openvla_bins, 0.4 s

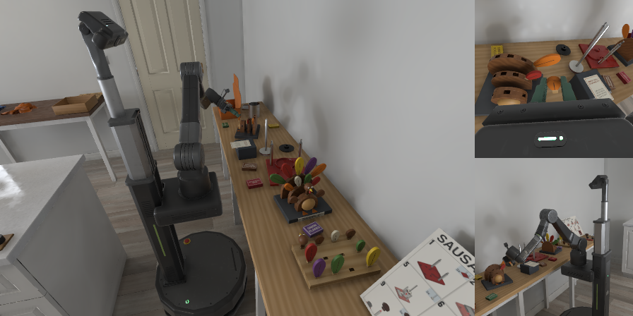R 7 -279 1502, 81 58 0, -18 25 -95, 27. Base. Camera 744, -5 -84 -53

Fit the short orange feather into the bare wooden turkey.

128 128 128 128 128 128 0 142 208 128
